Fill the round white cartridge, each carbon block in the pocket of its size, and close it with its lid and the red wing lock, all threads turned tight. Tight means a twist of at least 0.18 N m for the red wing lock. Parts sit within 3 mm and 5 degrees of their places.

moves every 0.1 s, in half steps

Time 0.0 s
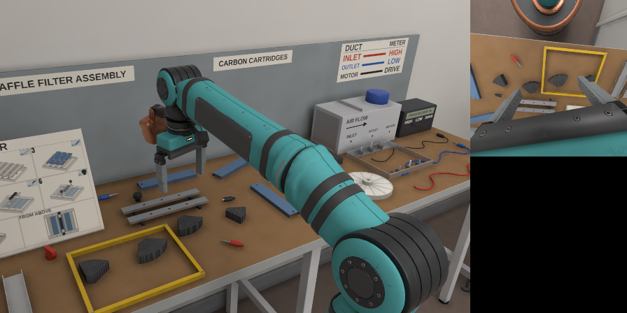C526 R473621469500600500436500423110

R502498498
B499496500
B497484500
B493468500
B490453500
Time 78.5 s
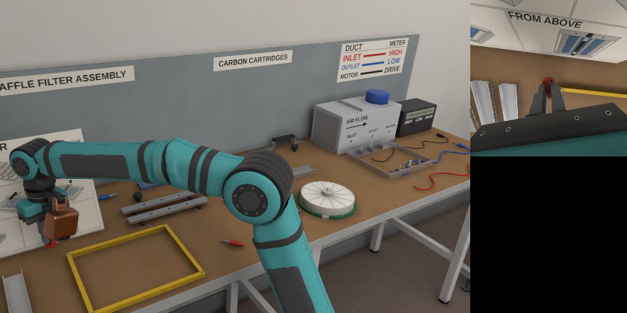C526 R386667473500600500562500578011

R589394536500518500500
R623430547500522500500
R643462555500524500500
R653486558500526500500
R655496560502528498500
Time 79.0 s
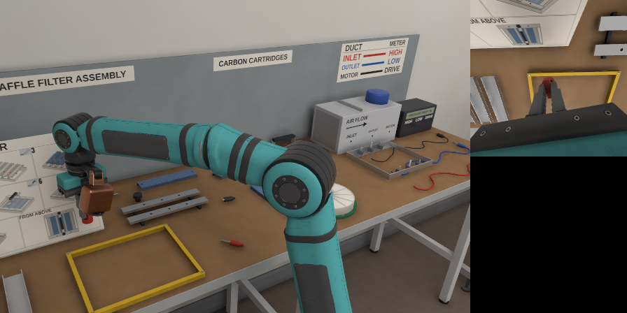C526 R412656483499600500574501567011

R655496560502528498500
R655496560502530498500
R657496560500530500500
R657498560500532500500
R655498560500532500500
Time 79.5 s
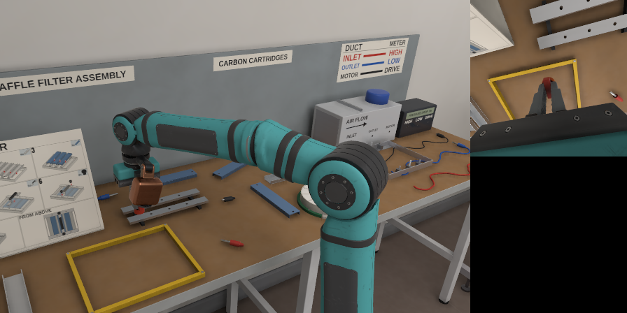C526 R443656495499600500587501550011

R655498558500532498500
R655498558500532498500
R655498560500532498500
R655498560502534498500
R655498560502534498500
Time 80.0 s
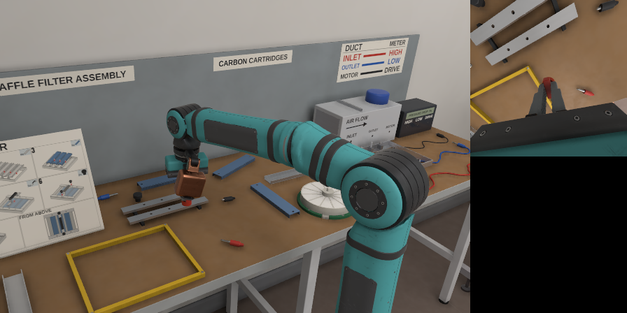C526 R474656508499600500596501529011

R655498560502534498500
R655496560500534498500
R655498560500534498500
R655498560500534498500
R655498560502534498500
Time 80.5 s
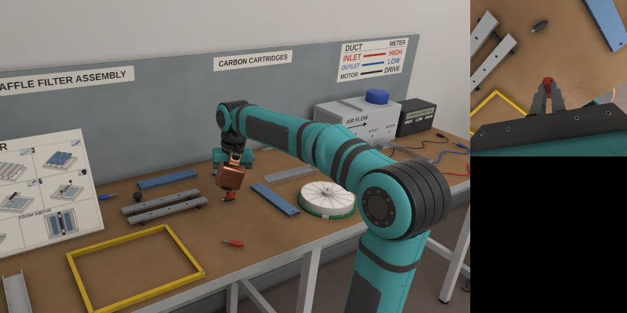C526 R506656520499600499600501506011

R655498560502532498500
R655498560502532498500
R655496560500532498500
R655496560500530498500
R655496560500530498500
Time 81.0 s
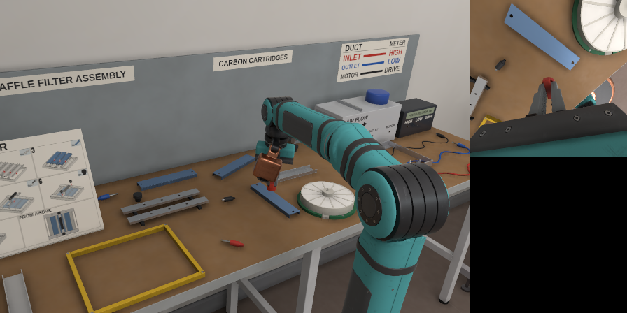C526 R537656532499600499599501483011

R655498560502528498500
R655498560502528498500
R655498560502528498500
R655500560500526498500
R647512559500524498500
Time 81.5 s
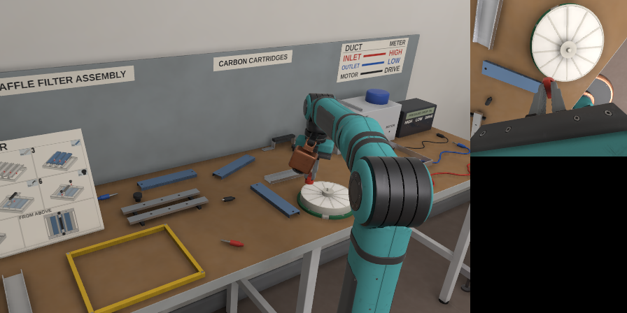C526 R568656545499600500594501465011

R633526551500520498500
R595536536500514498500
R556540521
R522530507502504498500
hold
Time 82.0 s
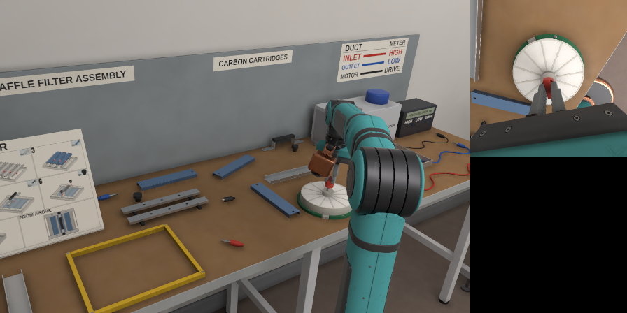C526 R584663551500600500590500457011

hold
hold
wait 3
R498498496
hold
hold
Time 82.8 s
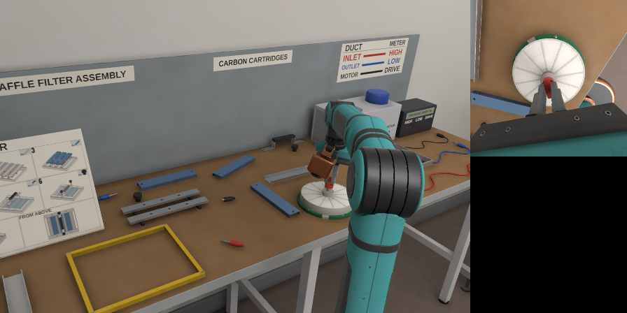C526 R583663551500600500590500457011

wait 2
R500498498
R500502498
R500506498
R500510498
R500510498
R500512496
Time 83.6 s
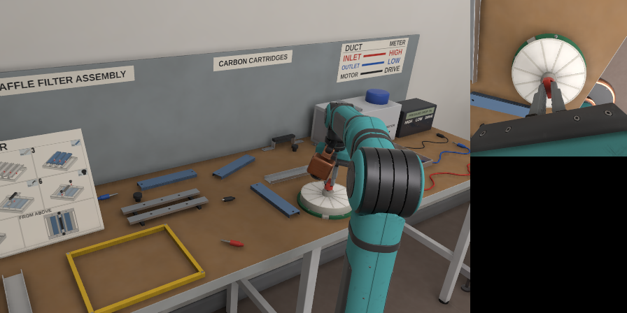C526 R583665551500600500590500457011

R500510496
hold
R500498498
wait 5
R500498498500524500500
R500500498500552500500
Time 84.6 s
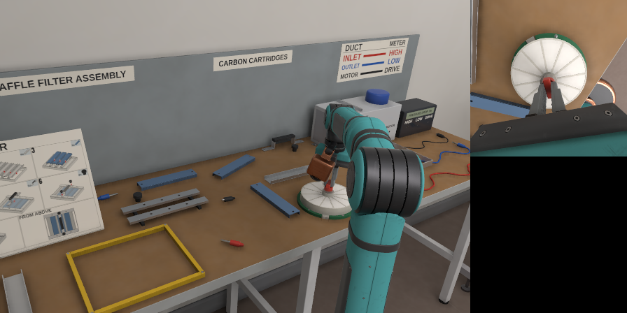C526 R583666551500600500589500455011

R500500498500590500500
R500500498500616500500
R500500498500634500500
R500500496500642500500
R500500496500644500500
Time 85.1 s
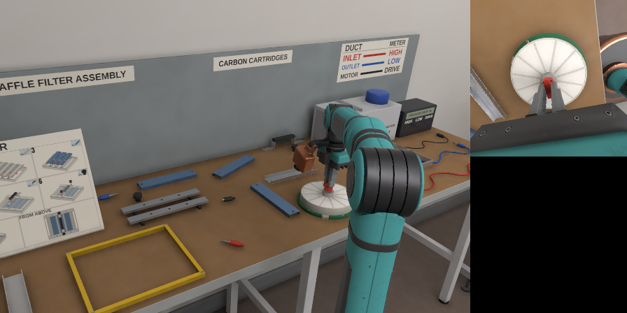C526 R583666551500600500533500405011

R500500496500644500500
R500500496500644500500
R500500496500644500500
R500500496500646500500
R500500496500646500500
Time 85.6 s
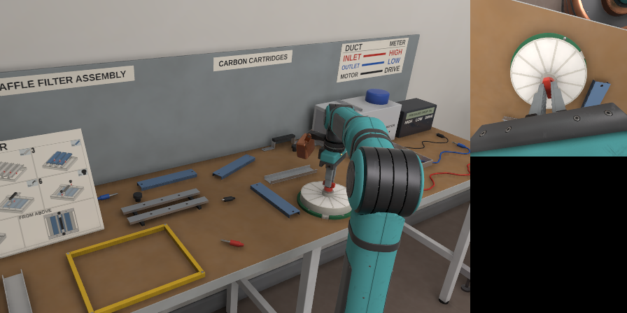C526 R583666551500600500437500423011

R500500496500644500500
R500500496500644500500
R500500496500644500500
R500500496500644500500
R500500496500644500500
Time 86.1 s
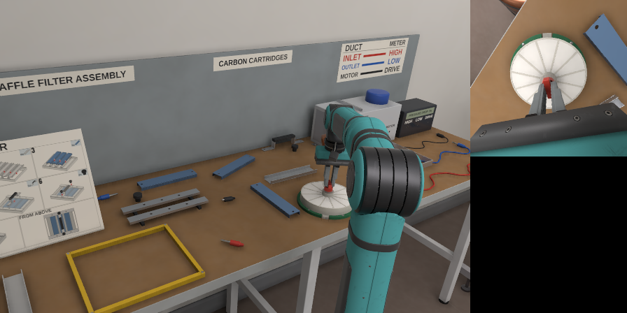C526 R583666551500600500401500513011

R500500496500644500500
R500500498500644500500
R500500498500644500500
R500500498500644500500
R500500498500644500500
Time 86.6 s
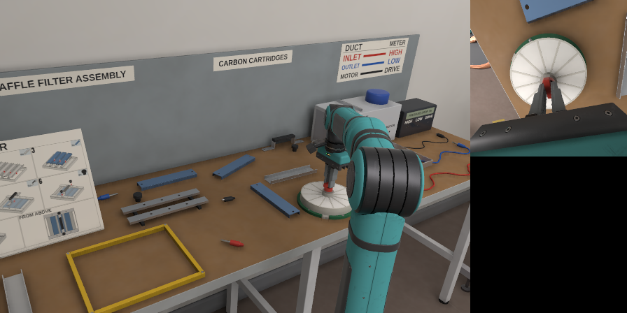C526 R583666551500600500459500591011

R500500498500644500500
R500500498500646500500
R500500498500646500500
R500500498500644500500
R500500498500644500500
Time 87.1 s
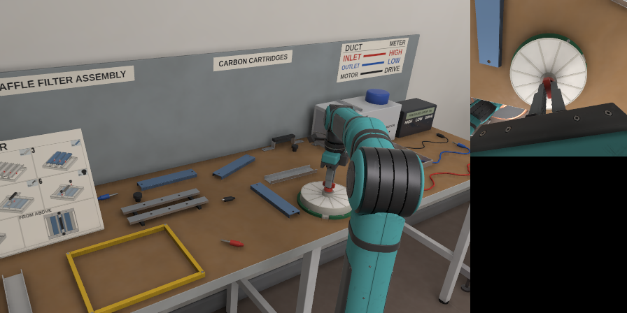C526 R583666551500600500556500583011

R500500498500640500500
R500500498500624500500
R500500498500600500500
R500500498500562500500
R500500498500532500500
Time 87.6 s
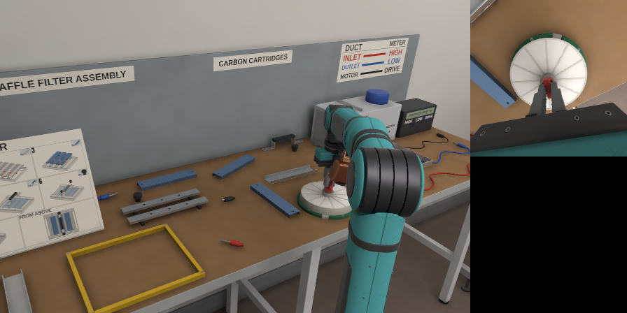C526 R583666551500600500599500516011

hold
hold
hold
R500498498
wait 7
R500498498500500500537
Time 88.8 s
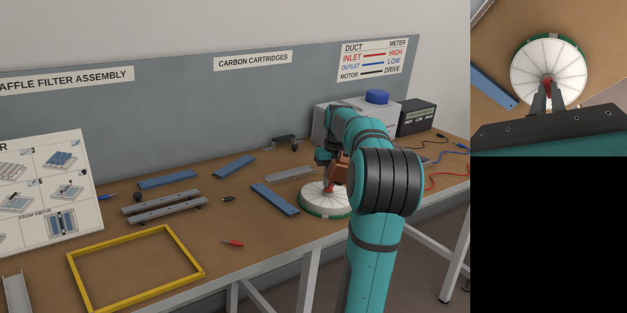C526 R583666551500600500599500511012

hold
hold
hold
hold
R500496496500484500500
R500496496500460500500
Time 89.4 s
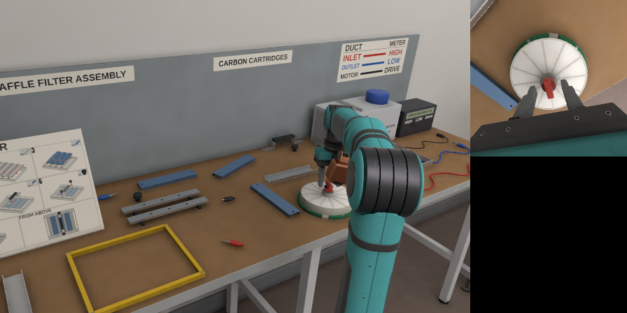C526 R583667551500600500599500512048

R500496496500428500500
R500496498500398500500
R500498498500378500500
R500498498500366500500
R500498498500364500500
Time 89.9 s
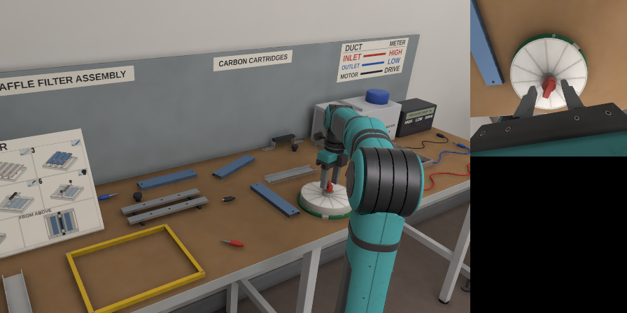C526 R583666551500600500569500572048

R500496498500364500500
R500496498502364500500
R500498496502364500500
R500498496502364500500
R500498496500364500500
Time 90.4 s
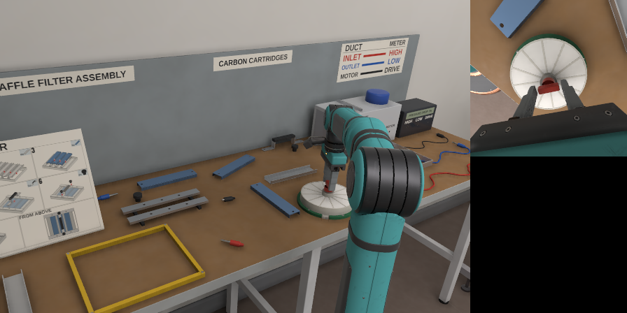C526 R583666551500600500480500598048

R500496498500364500500
R500496498500362500500
R502496498502362500500
R502498496502364500500
R502498496502364500500
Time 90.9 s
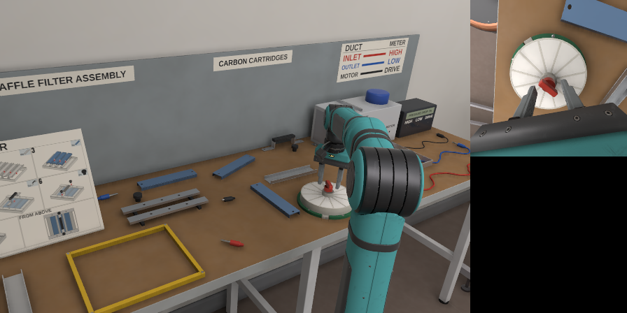C526 R583666551500600500408500539048

R500498498500364500500
R500498498500364500500
R500498498500364500500
R500496498500364500500
R500496498500364500500
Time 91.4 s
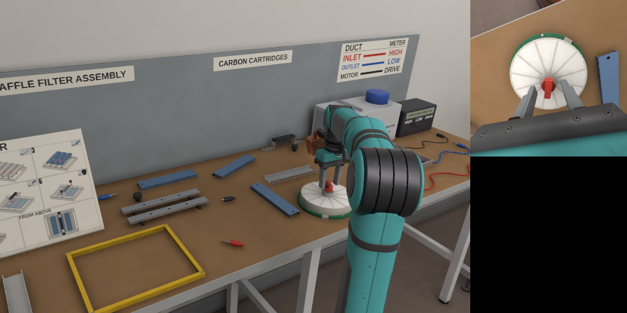C526 R583667551500600500416500446048

R500496498500364500500
R500498498500364500500
R500498496500364500500
R500498496500362500500
R500498498500362500500
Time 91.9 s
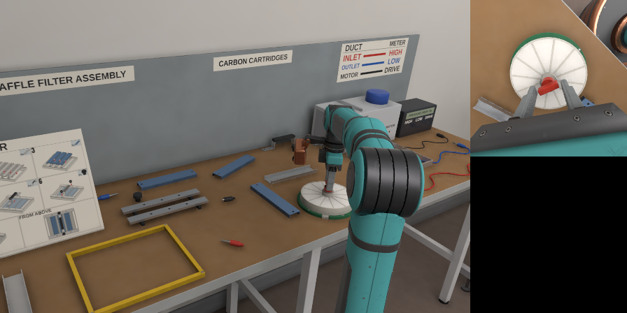C526 R583666551500600500496500400048

R502496498500364500500
R502496498498364500500
R500496498498364500500
R500498498500374500500
R500498498500394500500
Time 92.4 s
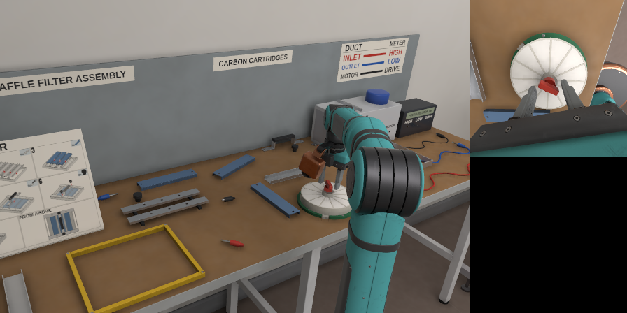C526 R583666551500600500580500440048

R500498496500426500500
R500498498500458500500
R500498498
R500498498500496500460
R500496496500500500460
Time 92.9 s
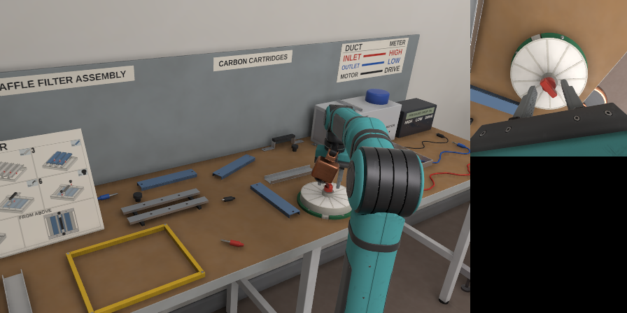C526 R583666551500600500595500470043

R500496496500502500460
R500496498500502500478
hold
hold
hold
R500498498500524500500
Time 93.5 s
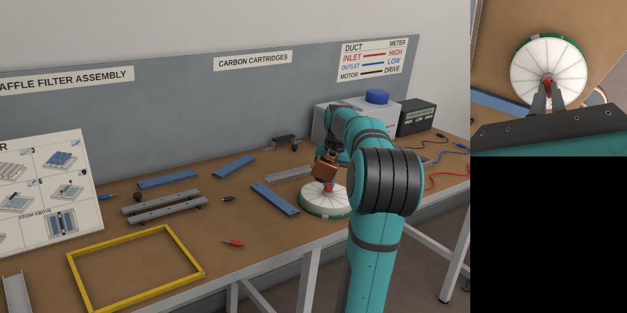C526 R583666551500600500595500469011

R500498498500550500500
R500498498500586500500
R500498498500608500500
R500498498500622500500
R500498496500628500500
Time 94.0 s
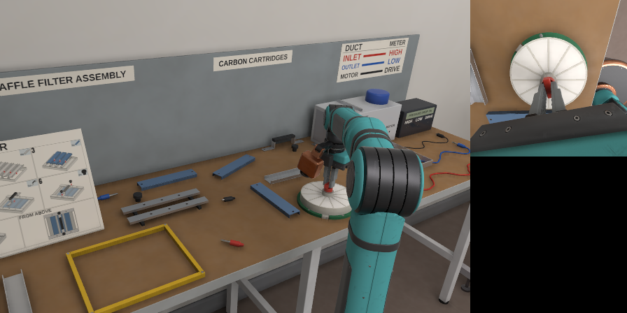C526 R583667551500600500564500423011

R500498496500630500500
R500498496502630500500
R500498496500630500500
R500498498500630500500
R502498498500630500500
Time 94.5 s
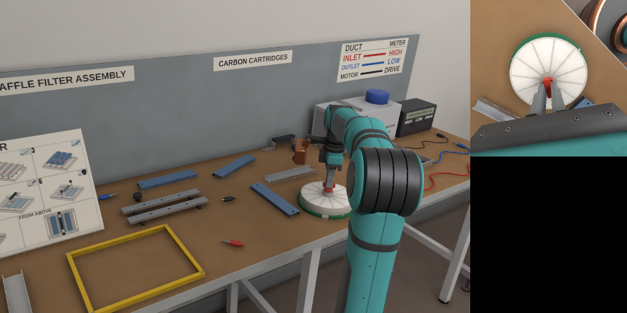C526 R583667551500600500478500403011

R502498498500630500500
R500498498500630500500
R500498496500630500500
R500498496500630500500
R500498496500630500500
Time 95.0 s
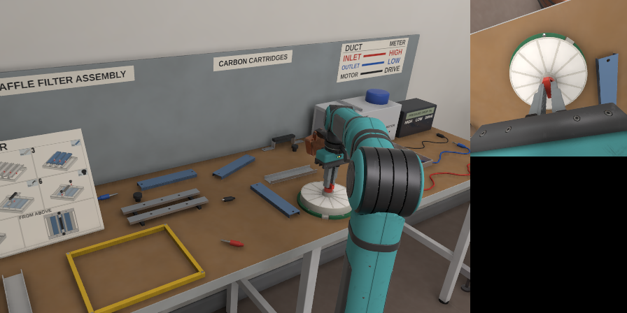C526 R583667551500600500409500459011

R500498496500630500500
R500498496500628500500
R500498496500612500500
R500498496500590500500
R498498496500564500500
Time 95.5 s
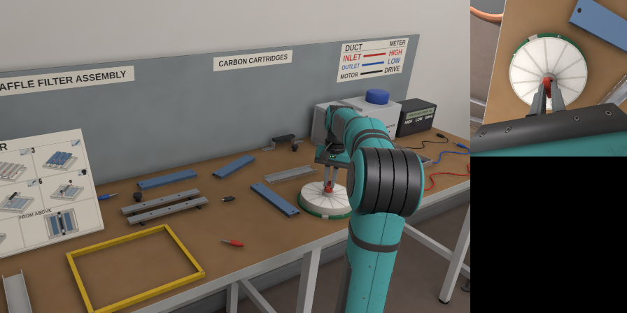C526 R583667551500600500409500541011

R498498498500544500500
R498498498500526500500
hold
hold
hold
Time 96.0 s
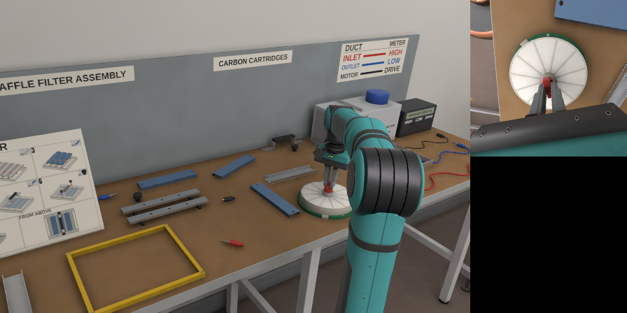C526 R583667551500600500418500558011

hold
R500498498500500500500
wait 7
R500498498500500500525
hold
hold
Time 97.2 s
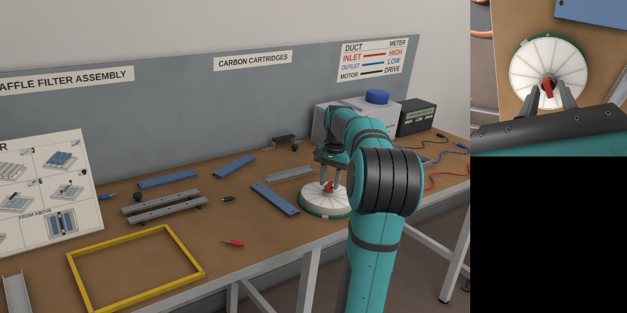C526 R583667551500600500418500557036

hold
R500492496
R500476496500502502500
R498452496
R500422498
R500398498
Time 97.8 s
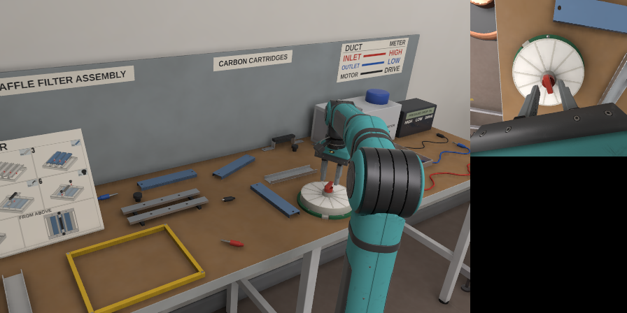C526 R583661551500600500419500558036

R500386498
R500390498
R500410496
R500434498
R500462498
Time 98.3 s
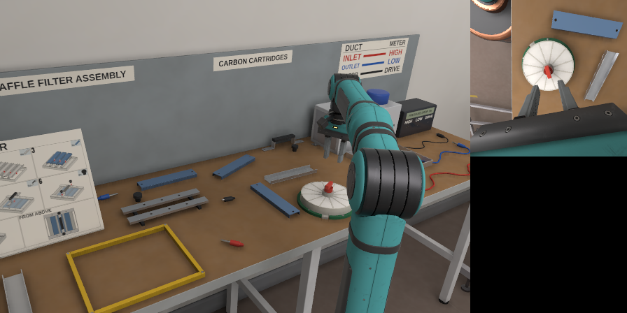C526 R583641551500600500419500558036

hold
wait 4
R500498496
R502498494
hold
hold
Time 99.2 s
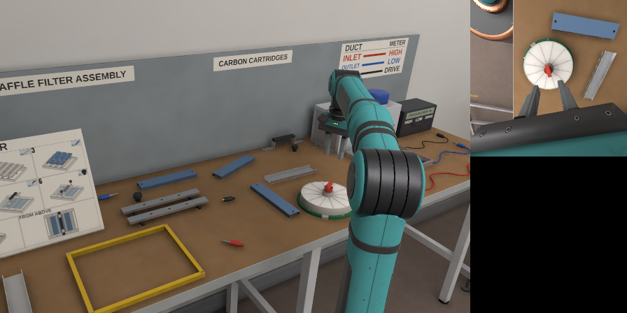C526 R583639551500600500419500558036

hold
hold
hold
hold
hold
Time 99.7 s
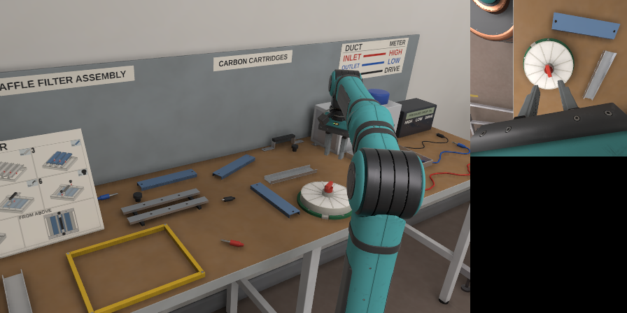C526 R583639551500600500419500558036

hold
hold
hold
hold
hold
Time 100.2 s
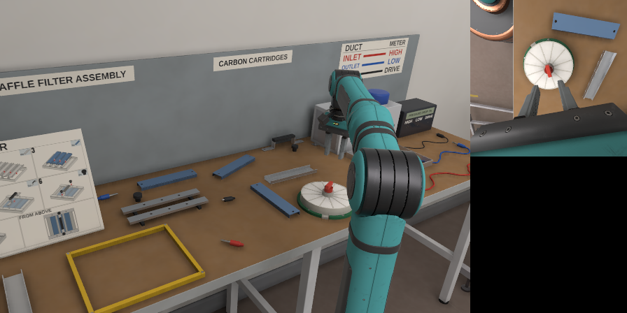C526 R583639551500600500419500558036

done
